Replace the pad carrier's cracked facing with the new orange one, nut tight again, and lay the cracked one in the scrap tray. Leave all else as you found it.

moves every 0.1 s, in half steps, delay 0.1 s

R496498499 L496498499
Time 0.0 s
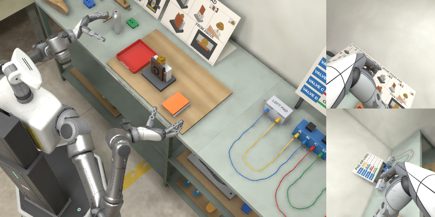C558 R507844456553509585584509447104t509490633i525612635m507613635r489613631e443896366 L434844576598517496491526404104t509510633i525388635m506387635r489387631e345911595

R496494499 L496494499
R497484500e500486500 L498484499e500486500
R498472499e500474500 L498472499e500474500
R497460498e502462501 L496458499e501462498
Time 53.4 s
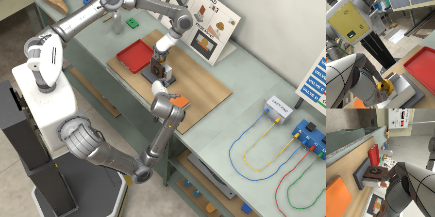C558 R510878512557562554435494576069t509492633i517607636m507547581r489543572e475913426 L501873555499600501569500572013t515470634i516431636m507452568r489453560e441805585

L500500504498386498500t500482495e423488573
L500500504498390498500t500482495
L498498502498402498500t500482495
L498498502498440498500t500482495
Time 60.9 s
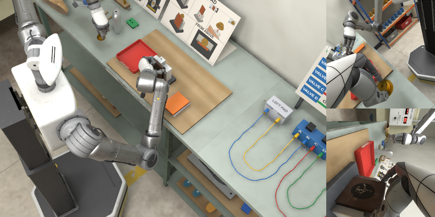C558 R495882550561555557434494575052t511505634i516599636m507547574r489543566e482907438 L424888603500600500448500586013t515471634i516431636m507452568r489453560e338801611

Rt501530497m500500497r500501497 Lt501480494
Rt501530497i502471498m500500497r500501497 Lt501480494
R500490496t501530497m500500497 Lt500480494
R500480496t501530497m500500497r500501498 Lt500480494
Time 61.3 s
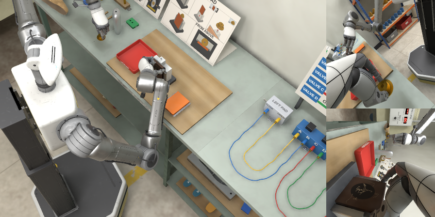C558 R495882550561555557434494575051t511505634i517599636m507547570r489544562e482907438 L424888603500600500448500586013t515471634i516431636m507452568r489453560e338801611

R498464498t501530497m500501498 Lt500480494
R498448498t501530497i501470498m500501498r500502499e528474525 Lt500480494
R498430496t501530497e552452519 Lt500480494
R498424496t501530497e560442520 Lt500480494
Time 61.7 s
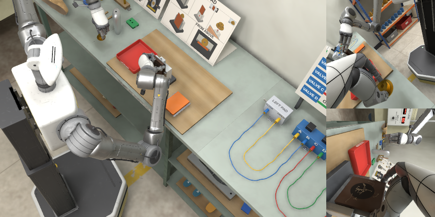C558 R495872550561555557434494575052t511505634i518599636m507548568r489546561e488901442 L423888603500600500448500586013t515471634i516431636m507452568r489453560e338801610

R494426497t501530497e545446530 Lt500480494
R488434503500500502500t501530497e530456541 Lt500480494
R469452513495500506500t501530497e522458546 Lt500480494
R450472524491500509500t501530497e524452546 Lt500480494
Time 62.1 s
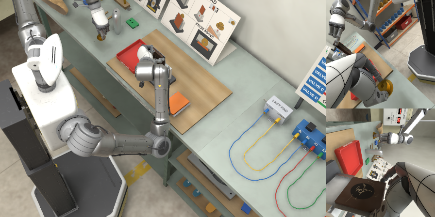C558 R492860551560557557434494575052t511505634i518599636m507548567r489547561e496891449 L424888603500600500448500586013t515471634i516431636m507452568r489453560e338801610

R433494534489500513500t501530497e522448546 Lt500480494
R422510541487500515500t501530497e524440546 Lt500480494
R420518545487500515500t501530497e518442550 Lt500480494
R426524545487500515500t502530497e510448549 Lt500480494
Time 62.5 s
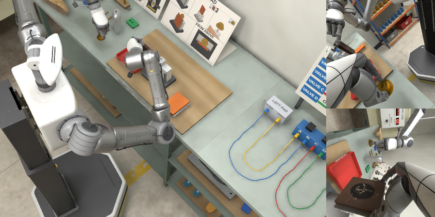C558 R477862560554567550436495576052t511505634i518599636m507548567r489547561e500879459 L424888603500600500448500586013t515471634i516431636m507452568r489453560e338801610

R436534544487500515500t502530497e492472547 Lt500480494
R448540543489498515500t502530497e476496544 Lt500480494
R456544544491498513500t502530497 Lt500480494
R460542543491498511500t502530497 Lt500480494
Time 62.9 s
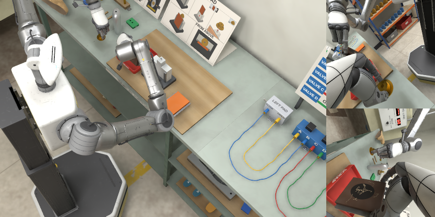C558 R465871570547577543436495577052t511505634i518599636m507548567r489547561e497876469 L424888603500600500448500586013t515471634i516431636m507452568r489453560e338801610

R469534533493500509500t502530497 Lt500480494
R476524520495500506500t502530497 Lt500480494
R487510507t502530497 Lt500480494
R496500500t502530497 Lt500480494
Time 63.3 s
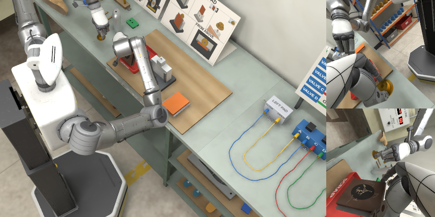C558 R460877576543581540436496577052t511505634i518599636m507548567r489547561e492878473 L423888603500600500448500586013t515471634i516431636m507452568r489453560e338801610

Rt502530497 Lt500480494
Rt502530497 Lt500480494
R498498496t502530497 Lt499480494
R498508496t502530497 Lt499480494
R500520498502500502500t502530497 Lt499480494
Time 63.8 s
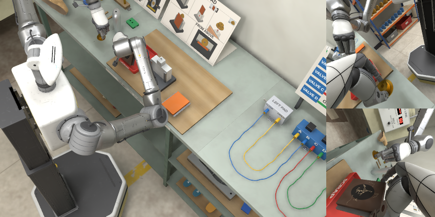C558 R460878576543581540436496577052t511505634i518599636m507548567r489547561e492879473 L424888603500600500448500586013t515471634i516431636m507452568r489453560e338801610

R504532500t502530497 Lt499480494
R508536503t503530497 Lt499480494
R515528509t503530497e501506492 Lt499480494
R524520518t503530497e514486497 Lt499480494
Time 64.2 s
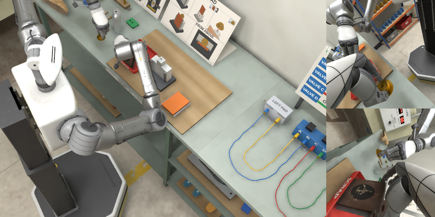C558 R461884577542581541436495577052t511505634i518599636m507548567r489547561e491882471 L424888603500600500448500586013t515471634i516431636m507452568r489453560e338801610

R532518525t503530497e522472500 Lt499480494
R535524529t503530497e512480503 Lt499480494
R535534529t503530497e500496504 Lt499480494
R534540527t503530497 Lt499480494
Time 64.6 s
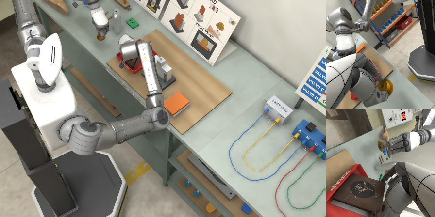C558 R468889583543581541436495577052t511505634i517599636m507548567r489547561e494878471 L424888603500600500448500586013t515471634i516431636m507452568r489453560e338801611

R528544523t503530497 Lt499480494
R524544520t503530497e498500502 Lt499480494
R519544516t503530497e508490501 Lt499480494
R515540511t503530497e504494500 Lt499480494
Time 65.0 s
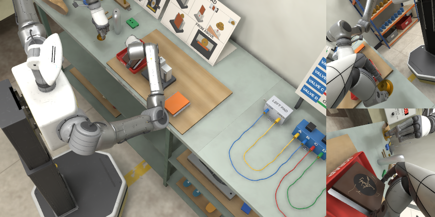C558 R475899589542581540436495577052t511505634i517599636m507548567r489547561e494878471 L424888603500600500448500586013t515471634i516431636m507452568r489453560e338801610

R512536505t503530497 Lt499480494
R506530503t503530497i500471498 Lt499480494
R502520500t503530497 Lt499480494
R500512498t502523499i500478500 Lt499480494
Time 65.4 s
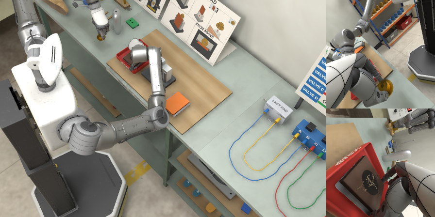C558 R477907591542581540436495577052t511505634i517599636m507548567r489547561e492880471 L424888603500600500448500586013t515471634i516431636m507452568r489453560e338801610

R500504498t501508500i501493500 Lt499480494
Rt500499500i501500500 Lt499480494
Ri501500500 Lt499480494
R498500498i500500501 Lt499480494
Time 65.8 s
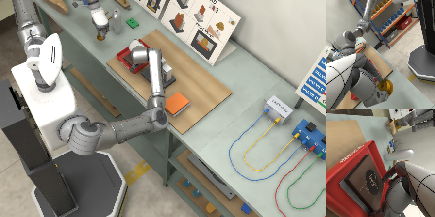C558 R477908591542581541436495577055t511503634i517600635m507548567r489547561e492880470 L423888603500600500448500586013t515471634i516431636m507452568r489453560e338801610

Rt500500501i500501500 Lt499480494
Rt500498500i500502500 Lt499480494
Rt499492500i500506500m500499504r500499503 Lt498480494
Rt498491499i499506500m500499506r500499506 Lt498480494
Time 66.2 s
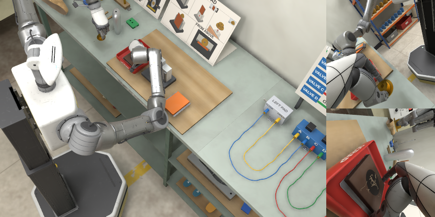C558 R477908591542581541436495577061t510499634i517605636m507548569r489546561e492881470 L424888603500600500448500586013t515471634i516431636m507452568r489453560e338801610

Rt499495500i499502500m500500506r500499506 Lt498480494
R498494496t500501500m500500507r500499505 Lt498480494i504521493
R498486496i500499500m500500506r500498504 Lt498480494
R495472491t500497500i500504499m500500505r500498504 Lt498480494
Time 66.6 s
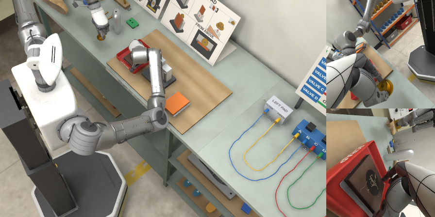C558 R477908591542581541436495577064t510496634i516606636m507547578r489544569e492880470 L424888603500600500448500586013t515471634i517431636m507452568r489453560e338801610

R490458483i500504499 Lt498480494i502520493
R483450464r500500501 Lt498480494
R479452442 Lt498480494
R477458420 Lt498480494
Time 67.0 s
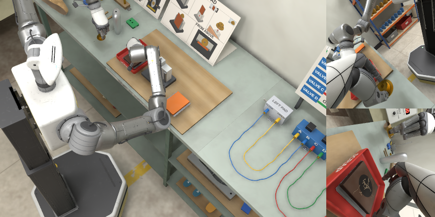C558 R474898584542581541436494577071t509492634i516610635m507547580r489543571e496879467 L423888603500600500448500586013t515471634i516431636m507452568r489453560e338801610

R479464404e531502447 Lt498480494
R487472398 Lt498480494
R505480400 Lt498480494
R529486406 Lt498480494
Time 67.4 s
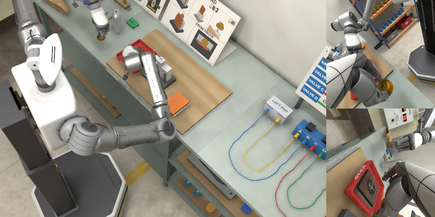C558 R471893566543580542436494577071t509492634i516610635m507547580r489543571e501880457 L423888603500600500448500586013t515471634i516431636m507452568r489453560e338801610

R550492410e532496415 Lt498480494
R566498414e533490407 Lt498480494
R574500416498500500500 Lt498480494
R576500417 Lt498480494
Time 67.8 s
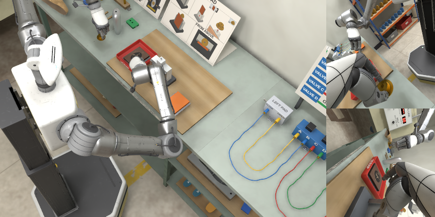C558 R482891548543581541436494577071t509492634i516610635m507547580r489543571e507880438 L424888603500600500448500586013t515471634i516431636m507452568r489453560e338801610

R576498417 Lt498480494
R576500417 Lt498480494
R576502419e507480402 Lt498480494
R575508427 Lt498480494
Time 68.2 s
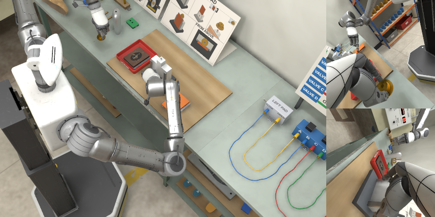C558 R500891529542581541436495577071t509492634i516610635m507547580r489543571e510877411 L423888603500600500448500586013t515471634i516431636m507452568r489453560e338801610

R576518441 Lt498480494
R577528453 Lt498480494
R576534465 Lt498480494
R565534474 Lt498480494
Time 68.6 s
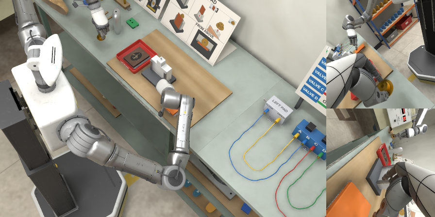C558 R514896519542581541436495576071t509492634i516610635m507547580r489543571e509877401 L423888603500600500448500586013t515471634i516431636m507452568r489453560e338801610

R548528480 Lt498480494
R531516487 Lt498480494
R513506491 Lt498480494
Lt498480494
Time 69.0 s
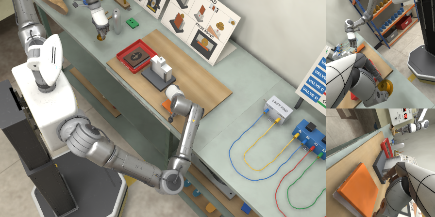C558 R523901516542581541436495577071t509492634i516610635m507547580r489543571e507878396 L424888603500600500448500586013t515471634i516431636m507452568r489453560e338801610

Lt498480494
Lt498480494
R502502498 Lt498480494
R506508501 Lt497480494
R510516501 Lt497480494
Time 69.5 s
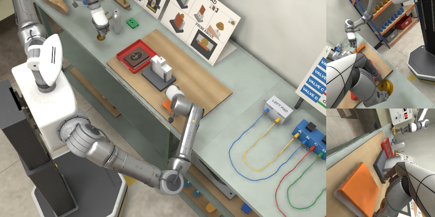C558 R524902516543581541436495577071t509492634i516610635m507547580r489543571e507878396 L424888603500600500448500586013t515471634i516431636m507452568r489453560e338801610

R512522505 Lt497480494
R511522507 Lt497480494
R509516507 Lt497480494
R506508503 Lt497480494
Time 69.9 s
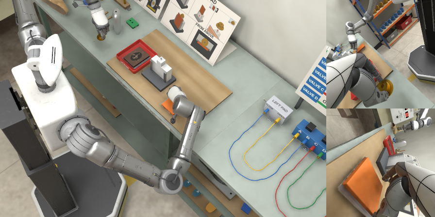C558 R526906518542581541436495577071t509492634i516610635m507547580r489543571e506880398 L424888603500600500448500586013t515471634i516432636m507452568r489453560e338801610

R502502500 Lt497480494
Lt497480493
Lt497480493
Rt501503500i500496500 Lt497480494
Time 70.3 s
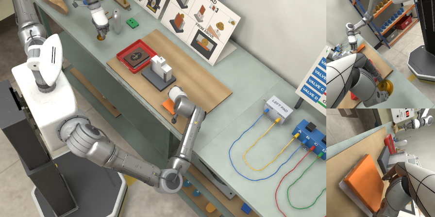C558 R527907518543581541436495577071t509492634i516610635m507547580r489543571e506881399 L423888603500600500448500586013t515471634i516432636m507452568r489453560e338801610

Rt501505500i500494500 Lt497480494
Rt501505500i500494500 Lt497480494
Rt501504500i500494500 Lt497480494
Rt501505500i500494500 Lt497480494
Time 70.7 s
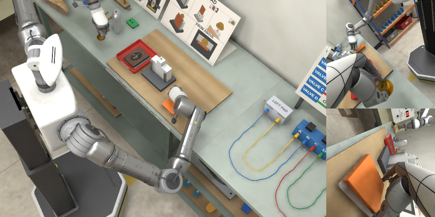C558 R527907518543581541436495577061t510497634i516603635m507547580r489543571e506881399 L424888603500600500448500586013t515471633i516432636m507452568r489453560e338801610

Rt501505500i500494500 Lt497480494
Rt501505500i500499500 Lt497480494
Rt500501500i500497500 Lt497480494
R498498496t500511501i500487501m500500499r500500499 Lt497480494
Rt501522500i501476500m500500496r500500497 Lt497480494
Rt501531498i502468498r500500497 Lt497480494
Rt501531498m500500497r500500497 Lt497480494
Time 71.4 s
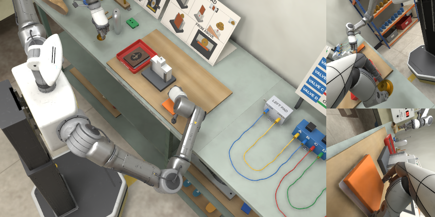C558 R527907518543581541436495577053t511503634i516597635m507547577r489543569e506881399 L423888603500600500448500586013t515471633i516432636m507452568r489453560e338801610

Rt501531498i502469497m500500497r500500497 Lt497480494
Rt501531498m500500497r500500497 Lt497480494
Rt501531498m500500497r500500497 Lt497480494
Rt501531498m500500497r500501497 Lt497480494
